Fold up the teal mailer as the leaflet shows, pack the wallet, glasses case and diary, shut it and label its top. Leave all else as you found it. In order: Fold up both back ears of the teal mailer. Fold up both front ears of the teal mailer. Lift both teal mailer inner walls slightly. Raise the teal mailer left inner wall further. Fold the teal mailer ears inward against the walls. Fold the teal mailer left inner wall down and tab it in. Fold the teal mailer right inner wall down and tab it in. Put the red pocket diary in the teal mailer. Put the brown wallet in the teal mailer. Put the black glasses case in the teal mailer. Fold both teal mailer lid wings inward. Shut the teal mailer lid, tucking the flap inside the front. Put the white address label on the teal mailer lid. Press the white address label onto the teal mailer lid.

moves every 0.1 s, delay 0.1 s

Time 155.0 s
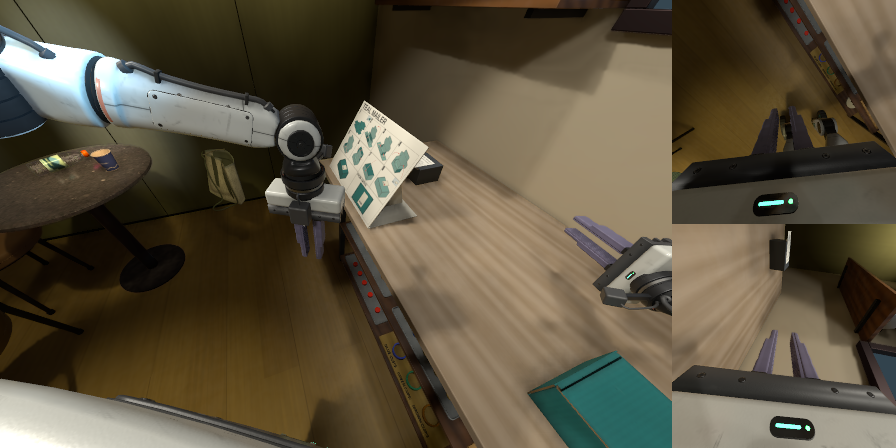C545 R638594342509515598501401515024e627552208 L482599326500600500597500478020e412511308 E512545

B538502555
L499501501 B544503563
R499500501 B546503566
L499500500 B545502565
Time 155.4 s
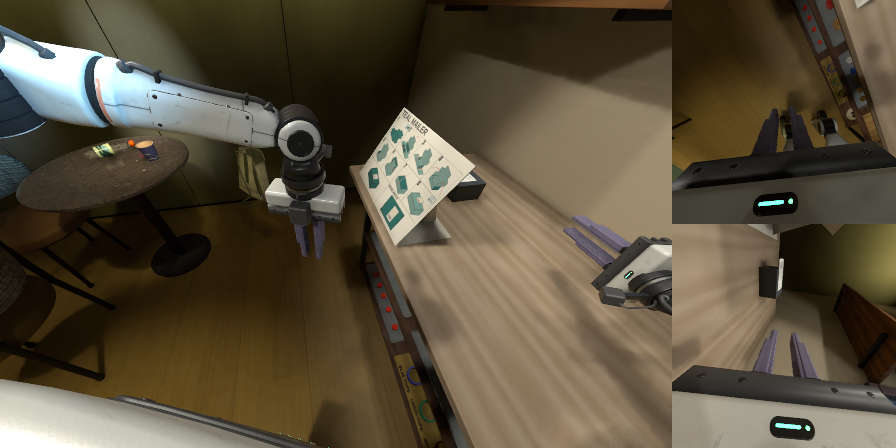C545 R638594342509515598501401515024e627553214 L482599326500600500597500478020e410511308 E512545

B540502559
B533502549
B524501536
R501499498 B513500520
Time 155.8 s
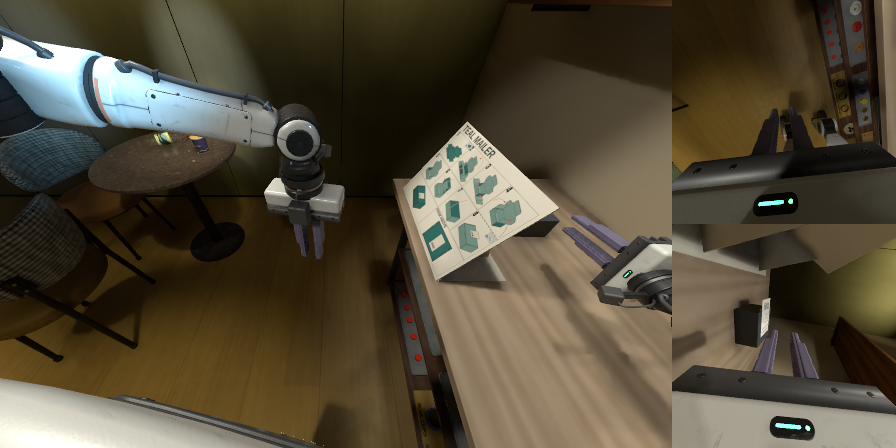C545 R638595342509516598501401516024e627553207 L482600325500600499597499478020e412511307 E512545

R502499497 L501499499
R502499496
R500499498 L501500499
hold
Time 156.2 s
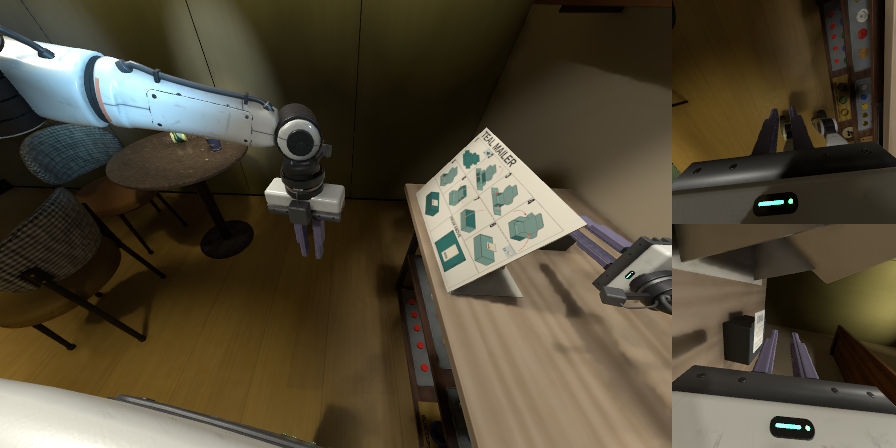C545 R638594342509515598501401515024e627552208 L482599326500600500597500478020e412511307 E512545

hold
hold
hold
R497522512
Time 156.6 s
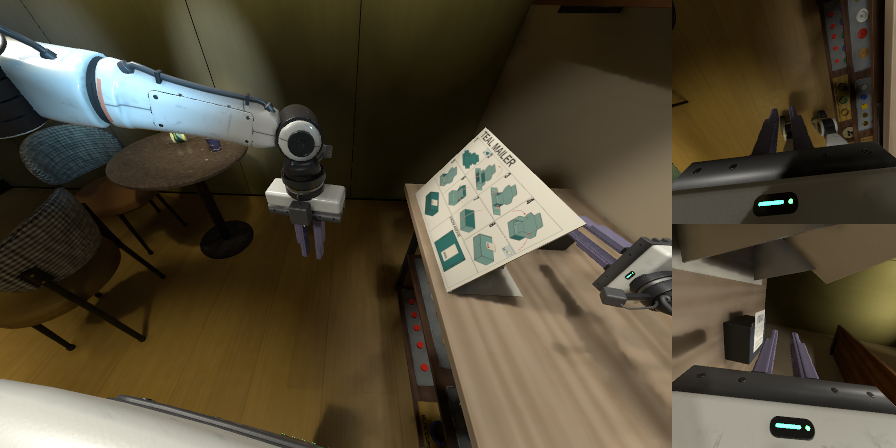C545 R638594342509516598501401515024e627552207 L482600326500600500597500478020e412511307 E512545

R495543524
R495549531
R497541531
R498524519
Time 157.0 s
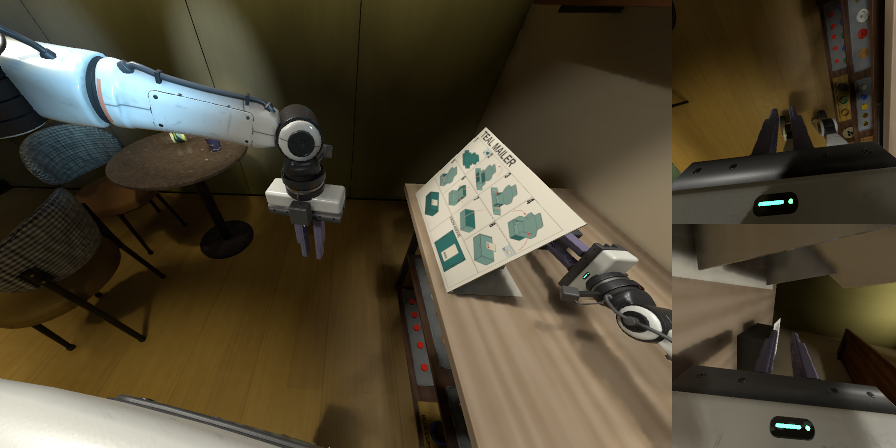C545 R636613354509515598501401515024e621567222 L482600326500600500597500478020e412511307 E512545

R500508506
hold
hold
hold
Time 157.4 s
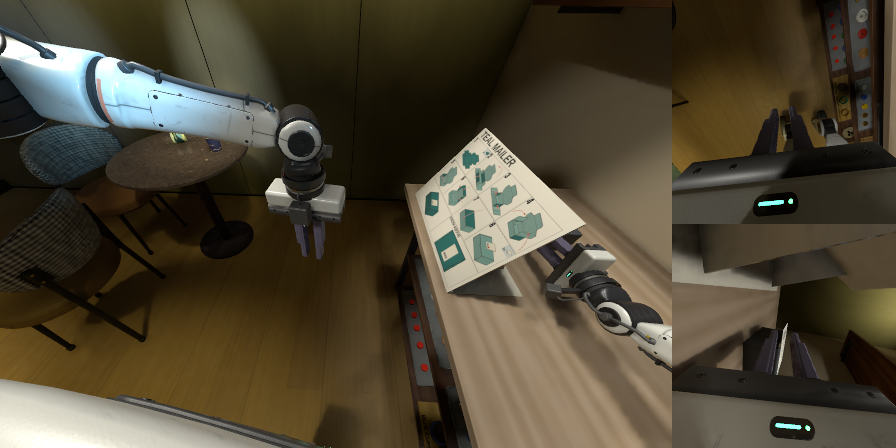C545 R636615356509515598501401515024e620568224 L482600326500600500597500478020e412511307 E512545

hold
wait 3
R502503515500500500496
R504506530500500500492
R502504531
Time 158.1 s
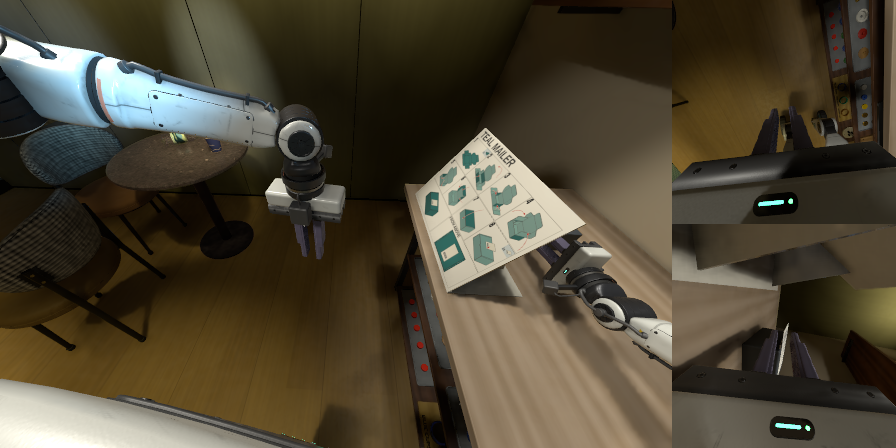C545 R637616360509515598501401515024e619569227 L482600326500600500597500478020e412511308 E512545

R502500523
R502499512
hold
hold
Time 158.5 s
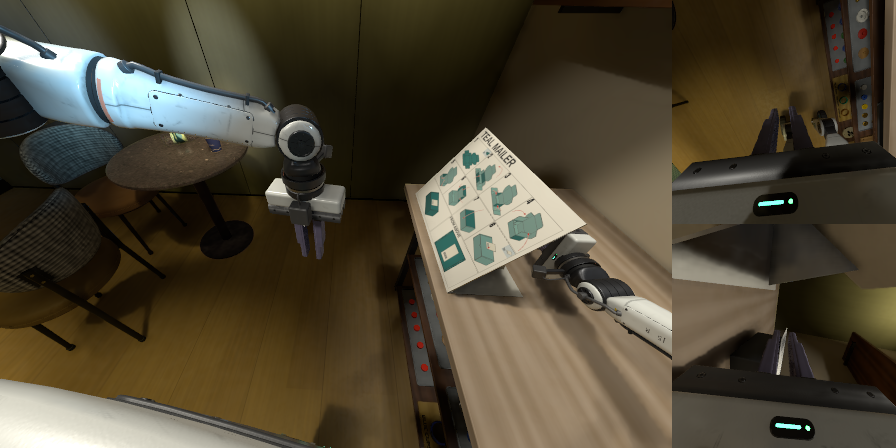C545 R638616369509515598501401515016e615569238 L482600326500600500597500478020e412511307 E512545

R500501499500500500484
hold
R500501500
hold
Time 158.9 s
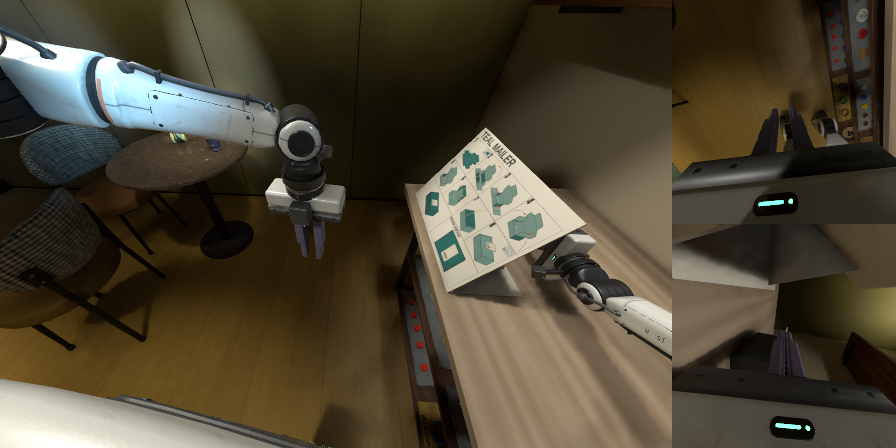C545 R638616368509514599501401514000e615570238 L482600326500600500597500478020e412511307 E512545

hold
R500489500
R500476498
R499466490
